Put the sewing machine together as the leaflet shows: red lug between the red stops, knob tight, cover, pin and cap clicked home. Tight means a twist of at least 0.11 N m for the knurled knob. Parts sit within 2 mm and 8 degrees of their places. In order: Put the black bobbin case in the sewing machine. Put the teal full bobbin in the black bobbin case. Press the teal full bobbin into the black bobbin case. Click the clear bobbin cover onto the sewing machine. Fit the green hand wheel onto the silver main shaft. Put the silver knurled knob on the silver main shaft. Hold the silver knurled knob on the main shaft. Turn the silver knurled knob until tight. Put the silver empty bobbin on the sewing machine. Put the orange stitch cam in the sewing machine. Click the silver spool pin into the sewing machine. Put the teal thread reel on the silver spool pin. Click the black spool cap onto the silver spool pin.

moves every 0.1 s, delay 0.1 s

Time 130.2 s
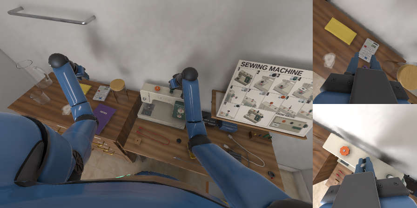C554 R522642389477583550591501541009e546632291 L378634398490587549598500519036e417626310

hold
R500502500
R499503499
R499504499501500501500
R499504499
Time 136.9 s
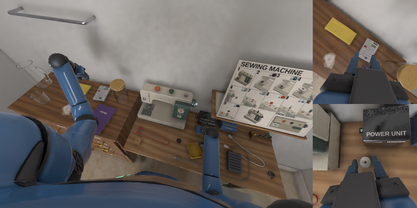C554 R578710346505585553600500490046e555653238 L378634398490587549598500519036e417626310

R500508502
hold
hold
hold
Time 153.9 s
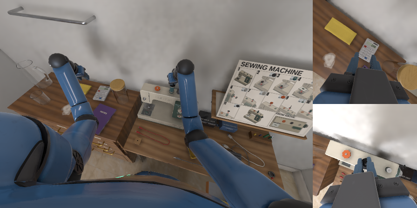C554 R522633388489586550597499525015e542628295 L378634398490587549598500519036e417626310

R501504501
R501507502500500501500
R501508501499500501500
hold
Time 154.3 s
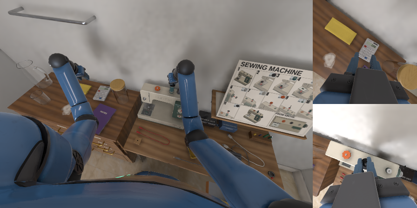C554 R522633389488585550597499525015e542628295 L379633398490586549598500519036e417626311

R500504501
R500501501
R500500500
R500500500
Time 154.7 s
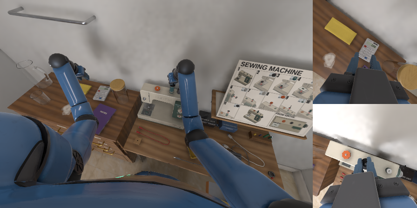C554 R522633389488586550597500525015e542628295 L379634398490587549598500519036e417626311

hold
hold
R500500500500500500515
R500500500500500500510
hold
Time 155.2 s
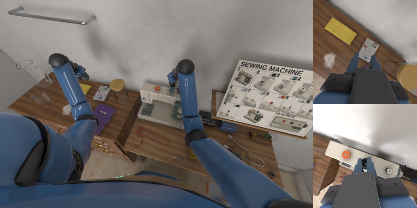C554 R522633389488586549597500525015e542628295 L378634398490587549598500519036e417626311

hold
hold
hold
R500498499
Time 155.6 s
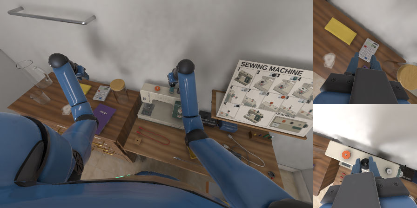C554 R522634389488586549597500525025e542628295 L379634398490587549598500519036e417626310

R501491496
R501483494
R502476491
R503476487
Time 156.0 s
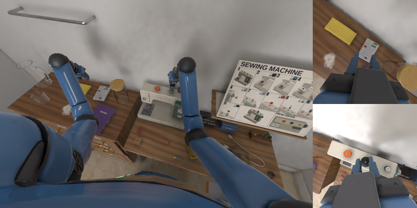C554 R522629387488586549597500525025e542627296 L379634398490587549598500519036e417626310

R505494477
R506516467500500500532
R507523463
R507519464
